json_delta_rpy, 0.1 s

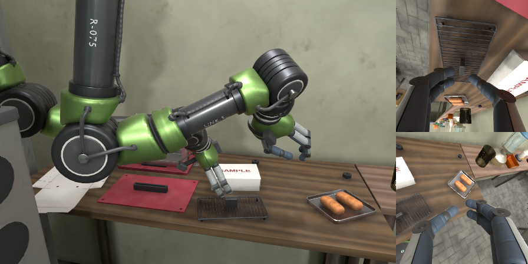R 302 -496 217, 47 -50 -73, -28 -87 41, 15, tips 0 -16 146, 12 15 146, -12 15 147. L 356 -324 77, 12 -41 -90, 96 27 0, 26, tips 0 22 146, 12 -21 147, -12 -21 147. Base. Camera -353 -436 488, 92 24 -33, 24 -97 -2

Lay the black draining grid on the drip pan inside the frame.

{"left": {"position": {"x": 0.4, "y": -1.0, "z": -2.9}, "rotation": {"roll": 0.0, "pitch": 0.3, "yaw": 0.0}}}
